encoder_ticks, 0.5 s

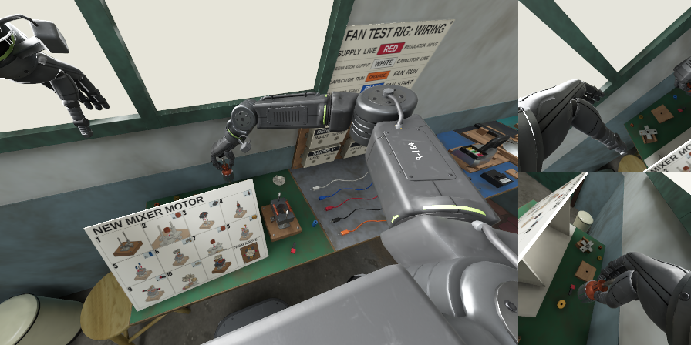R joints 97 31 -106 89 108 -47 -21, 546 -39 1037, -2 -8 -100, 30 95 -8, 14, tips 12 26 104, 20 53 105, 5 52 105, -9 35 47, -18 35 42. L joints 150 44 -124 110 100 -69 59, 500 178 1287, 0 0 -100, -100 0 0, 81, tips 13 10 103, 18 -89 104, 3 -90 105, -11 -90 102, -24 -88 86. Torso joints 791. Base. Camera 130 -23 1459, 63 -20 -75, -31 -95 0
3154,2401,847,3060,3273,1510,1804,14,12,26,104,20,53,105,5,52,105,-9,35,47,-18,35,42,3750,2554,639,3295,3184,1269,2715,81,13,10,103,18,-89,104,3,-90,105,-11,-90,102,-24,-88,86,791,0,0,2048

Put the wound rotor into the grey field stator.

3176,2637,933,3188,3417,1303,1472,0,14,42,98,19,45,102,5,45,102,-9,36,47,-18,34,43,3750,2554,639,3296,3184,1268,2715,81,13,10,103,18,-89,104,3,-90,105,-11,-90,102,-24,-88,86,791,0,0,2048
